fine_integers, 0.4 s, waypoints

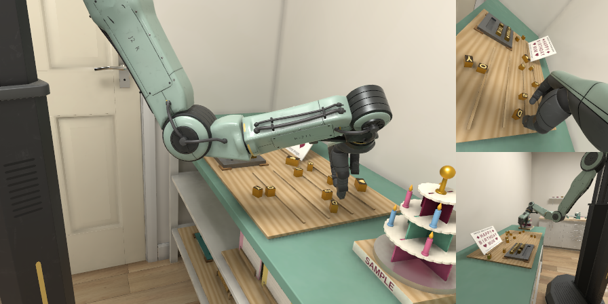R 487 -366 79, 11 -9 -99, 79 61 4, 18, tips 19 30 149, 20 82 150, 8 52 89, -13 49 80. Base. Camera -246 -674 452, 68 63 -38, 70 -71 6
48670,-36605,7950,13263,26891,-438,1758,1917,3015,14852,2038,8156,15039,831,5209,8917,-1337,4864,7993,0,0,0

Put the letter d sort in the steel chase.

48715,-36533,5916,13256,26890,-444,1753,1932,3010,14849,1951,8071,14950,742,5241,8847,-1336,4864,8004,6,0,3
